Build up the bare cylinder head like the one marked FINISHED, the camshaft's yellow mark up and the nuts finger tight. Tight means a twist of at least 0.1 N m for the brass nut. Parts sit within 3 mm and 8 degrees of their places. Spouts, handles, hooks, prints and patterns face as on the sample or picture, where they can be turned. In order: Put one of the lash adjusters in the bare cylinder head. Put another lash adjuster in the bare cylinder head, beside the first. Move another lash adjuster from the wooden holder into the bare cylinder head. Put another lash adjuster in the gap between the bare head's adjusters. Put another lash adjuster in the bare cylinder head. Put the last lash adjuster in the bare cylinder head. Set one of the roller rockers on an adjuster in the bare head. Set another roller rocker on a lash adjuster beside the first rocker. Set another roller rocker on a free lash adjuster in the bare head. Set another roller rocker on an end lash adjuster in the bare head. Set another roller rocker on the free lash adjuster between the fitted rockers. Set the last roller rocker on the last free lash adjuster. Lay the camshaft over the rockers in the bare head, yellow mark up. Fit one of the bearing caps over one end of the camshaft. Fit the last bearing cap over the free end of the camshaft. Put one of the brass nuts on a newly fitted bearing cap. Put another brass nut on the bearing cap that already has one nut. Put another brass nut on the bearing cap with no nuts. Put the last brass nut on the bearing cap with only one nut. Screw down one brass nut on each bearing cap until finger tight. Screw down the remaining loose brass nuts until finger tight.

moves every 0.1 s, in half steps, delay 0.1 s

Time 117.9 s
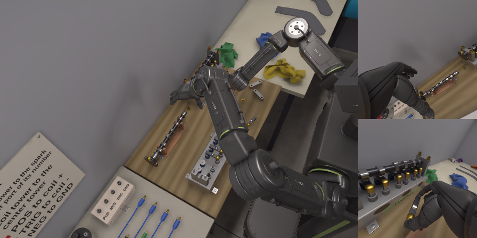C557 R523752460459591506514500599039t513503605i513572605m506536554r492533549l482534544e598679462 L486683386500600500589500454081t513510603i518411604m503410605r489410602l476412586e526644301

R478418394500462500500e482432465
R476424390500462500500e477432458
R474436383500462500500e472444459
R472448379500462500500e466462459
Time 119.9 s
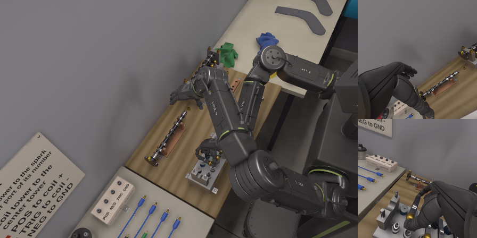C557 R497740354478592467417500556039t513503605i513572605m506537553r492534548l482535543e561676419 L486683386500600500589500454081t513510603i518411604m503410605r489410602l476412586e526644301

R499532492e491558505
hold
R502504501499500502500
hold
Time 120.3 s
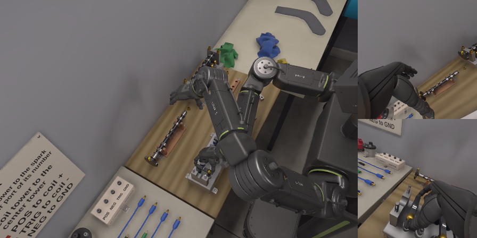C557 R496746350479591465415500553039t513503605i513572605m506537553r492534548l482535543e558687419 L486683386500600500589500454081t513510603i518411604m503410605r489410602l476412586e526644301

hold
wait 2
R503500503
R505500504
hold
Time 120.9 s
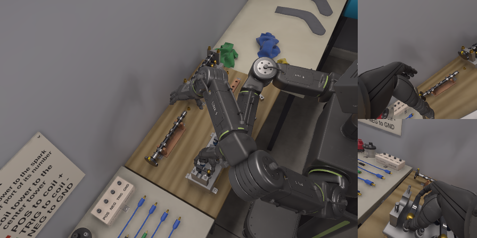C557 R496746350479591465415500553039t513503605i513572605m506537553r492534548l482535543e558687419 L486683386500600500589500454081t513510603i518411604m503410605r489410602l476412586e526644301

R505498504
hold
hold
hold
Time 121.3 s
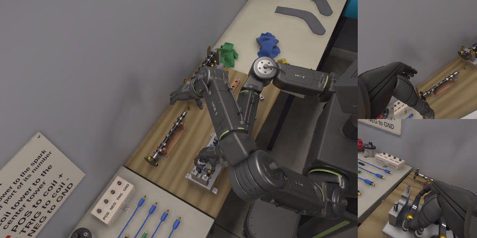C557 R496746351479591465415500553039t513503605i513572605m506537553r492534548l482535543e558687419 L486683386500600500589500454081t513510603i518411604m503410605r489410602l476412586e526644301

R503502500
R503506500e499518504
R503508500t503520499i501481498m500501500r500501499l500500499e497528503
R502508501501502498500e497532503
R502508501e499528504
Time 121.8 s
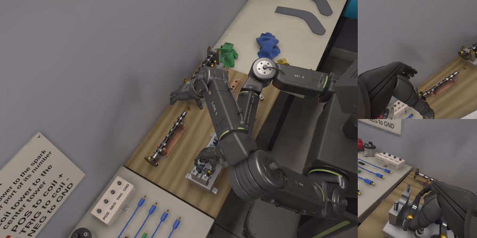C557 R496747350479591465415500553040t513503605i513572605m506537553r492534548l482535543e558689420 L486683386500600500589500454081t513510603i518411604m503410605r489410602l476412586e526644301

R502508501e499532504
R503508500t499520499r500501500e499530502
R503508500e501530506
R503510500e501528506
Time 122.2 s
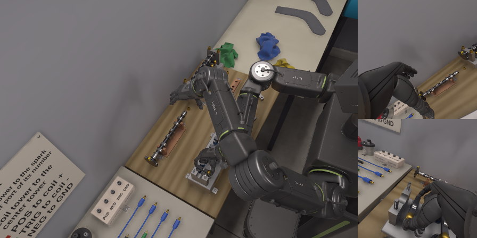C557 R496749350479592466415500553040t515503605i512572605m506538553r492535547l481535543e558694420 L486683386500600500589500454081t513510603i518411604m503410605r489410602l476412586e526644301

R502508501e502524504
Re500520500
R502502501
hold
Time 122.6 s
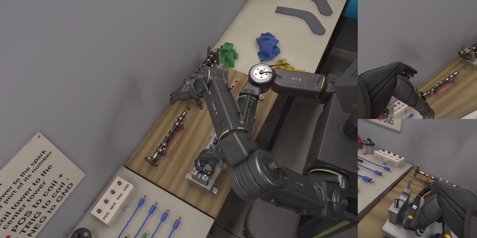C557 R496750350479592466415501553040t513503605i512572605m506538553r492536547l481535543e558698421 L486683386500600500589500454081t513510603i518411604m503410605r489410602l476412586e526644301

hold
hold
hold
Li499500500m500506500r500501500
Li498500500m500528495r500517501l501507503
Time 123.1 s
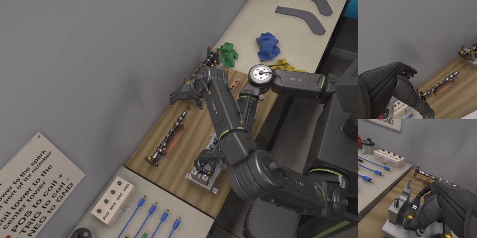C557 R496751350479592466415500553040t513503605i512572605m506538553r492536547l481535543e558699421 L486683386500600500589500454081t513510603i518411604m503411605r489410602l476412586e526644301

Li496500500m501547477r501544490l503531505
Li496500500m502544463r502554465l506551489
Lm502526466r502539456l505547465
Ll503525460
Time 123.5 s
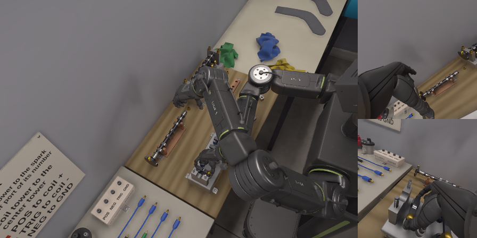C557 R496751350479592466415500553040t513503605i512572605m506538553r492536547l481535543e558699421 L486683386500600500589500454063t513510603i514411604m505459578r491461583l479454586e526644301

Lm500502493r501501483l501505474
Lm500501495l500499491
Rt500515500i501485499 Lt500498501i500503501m500500496r500499497l501500497
R504500501t500505500i500495500 Lt500495501i500504501
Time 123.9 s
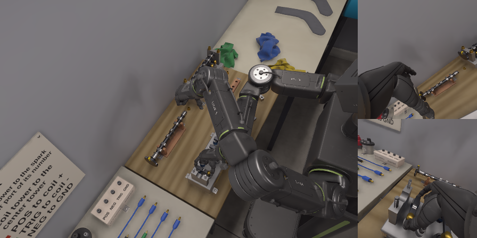C557 R496751350479592466415500553040t513503605i512572605m506538553r492536547l481535543e558699421 L486683386500600500589500454060t513511603i513412604m505464564r492466557l482467551e526644301

Rt500499500i500501500e502514504 Ll500500499
Rt500499500i500501500 Lt500494501i500505501r500500499
Rt500498500i500502500 Lt500482503i500517502m500500498r500500498l500500498
Rt500498500i500502500 Lt500499501i500498500m501500500r500500499l500499500
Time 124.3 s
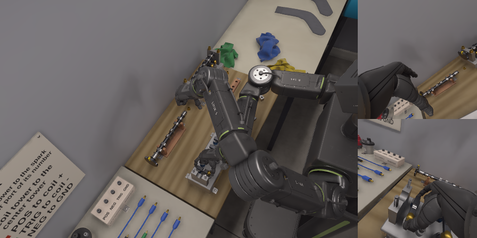C557 R496751351479592466415500553043t513501604i512574605m506538553r492536547l481535543e558700421 L486683386500600500589500454050t513505604i513422607m505463562r492466556l482467550e526644301

R503494500t500495500i500507500m500500501r500499501l500500501 Lt500484502i500512500m500500499r500500499l500500499
R503482500m500499504r500498503 Lt500509498i500485497m500500501r500500501l500500501
R503466503t500498500m500498506r500498505l500499503 Lt500493501i500502500m500500499r500500499l500500499
R508446512501500498500t500501500m500499506l501497504e506446512 Lt501483500i501513499m500500497r500500498l500500498
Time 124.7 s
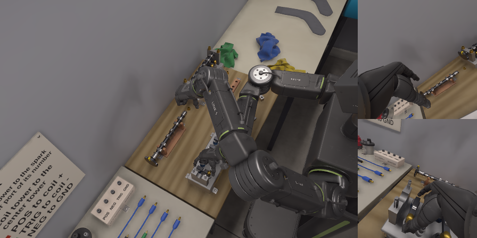C557 R496749351479592466415500553051t513496604i512581605m506537555r492534549l481535543e558700421 L486683386500600500589500454038t513497607i513429608m505463562r492466555l482467549e526644301

R516432528505500497500m500500505l501498505e510414516 Lt501472499i501524498m500500497l501500498
R528420551508500496500m500500504r500500502e528376533 Lt501479499i501517498m500500497r500500498l501500498
R539412573509500495500e544366544 Lt500509497i499486497m500500503r500500502l500500501
R548408587511500493500r500500502l500500501e562366550 Lt499522498i498474498r500500502l500500502
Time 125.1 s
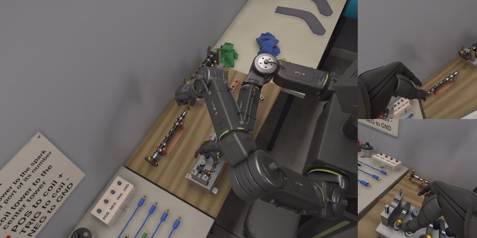C557 R499738356480593469415500553049t513497605i512581605m506536561r492534553l482532548e560688424 L486683386500600500589500454003t514474606i514452607m505463559r492466553l483467547e526644301

R551406593510500490500l500500501e572382554 Lt499527498i498470498
R553408594512500492500r500500502l500500501e581394553 Lt499521499i499478499r500500501
R551410596512500492500e588408553 Ll500500501
R555420601512500492500e591432559
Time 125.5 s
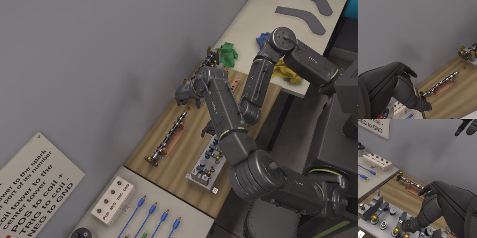C557 R507722372484595475415500553049t513497605i512581605m506536562r492534555l482532549e571666433 L486683386500600500589500454049t512502605i512418606m505463562r492466555l482467549e526644301

R556430605512500492500e593452563 L504500501
R561444612512500492500e601458559 L508506506500506500500
R562458617512500492500e603470560 L514516514499514502500
R564474618512500492500e603490563 L525532523499528502500
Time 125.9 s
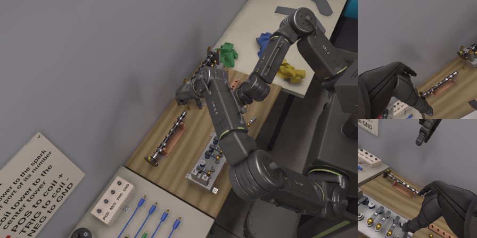C557 R517711390488597481415500553049t513497605i512581605m506536562r492534555l482532550e588656443 L487684387500600500588500452054t512506605i512416605m505463562r492466555l482467550e526644302

R564486621512500492500e599510565 L535546533497540503500
R565496623512500492500e599524565 L545562547495554503500
R565498623512500492500e600532561 L554574557495564503500
R565500623512500492500e600540555 L561582562496572505500
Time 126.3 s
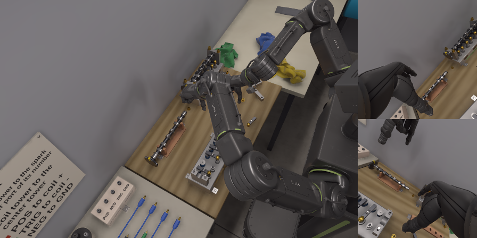C557 R528709411492599487415500553049t513497605i512581605m506536562r492534555l482532550e605655454 L492692393498600498573500432054t512506605i512416605m505463562r492466555l482467550e523647302

R565500623512500492500e600546548 L563586562496574505500
R565500623512500492500e600550542 L563586562498574506500
R565502620512500492500e595554536 L563586562499574504500
R560502610511500493500e584554527 L563586562501576506500
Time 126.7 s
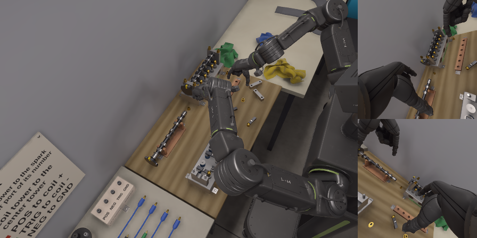C557 R539708433496600493415500553049t513497605i512581605m506536562r492534555l482532550e623663463 L503707404493600497538499407054t512506605i512416605m505463562r492466555l482467550e518655308

R553502597511500493500e572548520 L563588562501576506500
R540500574 L562588563501576506500
R530500552507502495500 L561588562502574507500
R516500528 L562586560503574505500
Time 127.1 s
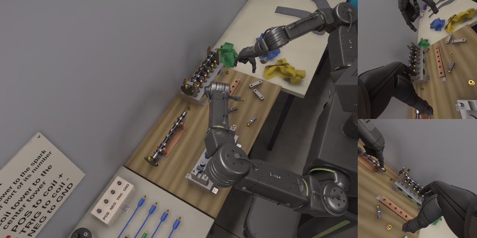C557 R547709449499600498415500553049t513497605i512581605m506536562r492534555l482532550e637671467 L513722416489599500493499400054t512506605i512416605m505463562r492466555l482467550e513666317

L560586559503574505500
L562586560503574505500e505600576
L562586560505574507500e517598581
R503498497 L562586560506576505500e529602585
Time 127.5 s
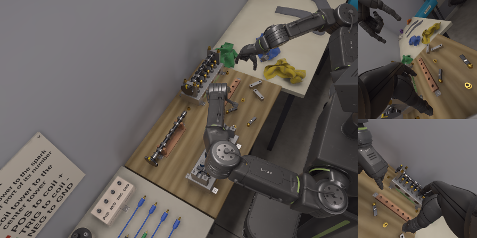C557 R549709452500600499416501554049t513497605i512581605m506536562r492534555l482532550e639673467 L523737427487599506451499413054t512506605i512416605m505463562r492466555l482467550e511683329

L560586559506574505500e542600585
L554586551507572503500e552592586
L546582542507566503500
L530570524506554502500
